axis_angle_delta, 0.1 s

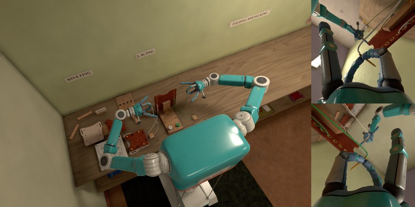R 420 -127 278, 1 99 -13, -3 13 99, 0, tips 0 -6 112, 80 0 120, 0 6 112, -79 0 120. L 418 135 279, -2 -99 -15, 4 15 -99, 0, tips 0 6 111, 86 0 117, 0 -6 111, -83 0 119. Base. Camera -244 330 1379, 51 -17 -84, -40 -92 -5

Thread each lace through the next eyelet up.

right position: 0.0 0.8 -5.0; rotation: -0.27 0.95 -0.13 2.1; thumb: 0.0 0.4 -0.3; index: 0.0 0.0 0.0; middle: 0.0 -0.7 -0.4; ring: 0.0 0.0 0.0
left position: 0.0 -0.9 -5.0; rotation: -0.06 0.98 0.17 2.1; thumb: 0.0 -0.2 -0.1; index: 0.0 0.0 0.0; middle: 0.0 0.6 -0.4; ring: -0.4 0.0 -0.3
base: 0.0 0.0 0.0
